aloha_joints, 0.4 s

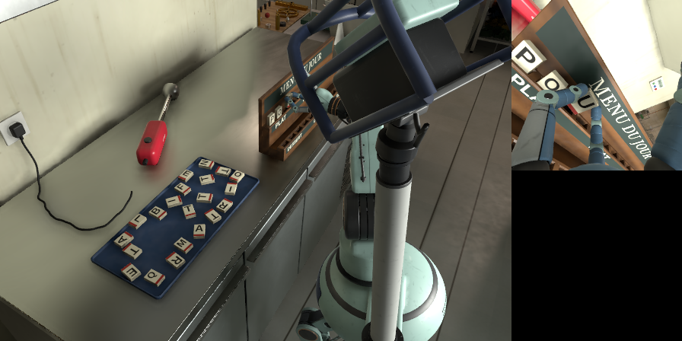R joints 81 42 108 114 85 -88, 284 -540 191, 97 -25 -1, -22 -86 46, 93, tips 0 -24 147, 98 57 127, -23 13 147. Torso joints 268. Base. Camera 24 723 971, 22 -72 -66, -96 -29 -1
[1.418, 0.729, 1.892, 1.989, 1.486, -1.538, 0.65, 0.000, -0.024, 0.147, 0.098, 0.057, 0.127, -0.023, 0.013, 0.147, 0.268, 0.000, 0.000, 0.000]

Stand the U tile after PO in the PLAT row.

[1.395, 0.760, 1.855, 1.997, 1.480, -1.543, 0.55, 0.000, -0.018, 0.145, 0.097, 0.056, 0.126, -0.016, 0.004, 0.144, 0.268, 0.000, 0.000, 0.000]
